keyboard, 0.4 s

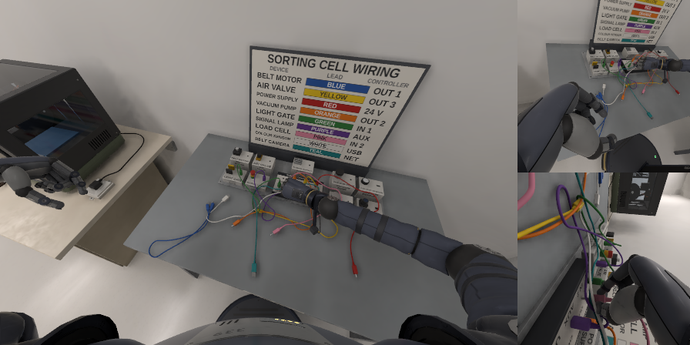R 124 625 445, 3 58 82, -98 -12 13, 1, tips 12 35 124, 17 57 127, 7 45 63, -10 43 56, -22 41 51. L -411 341 215, 64 65 -41, -35 -22 -91, 17, tips 15 -25 124, 15 -70 126, 6 -43 74, -10 -40 66, -21 -39 60. Base. Head 0 50. Camera 1497, 0 77 64, 100 0 0

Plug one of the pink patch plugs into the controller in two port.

R> d2 r5 k1 j5 x1 thumb -1 -4 1 index -1 3 2
